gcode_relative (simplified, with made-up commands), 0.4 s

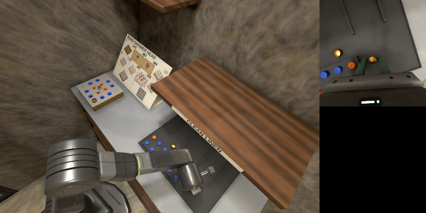R 477 -349 26, 26 -13 -96, -43 -90 0, 36. Base. Camera 216 -278 803, 52 32 -79, 63 -77 10

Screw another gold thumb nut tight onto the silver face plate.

G91 G1 X-0.3 Y0.3 Z-1.0 A-0.1 B-0.4 C0.0 S0.3
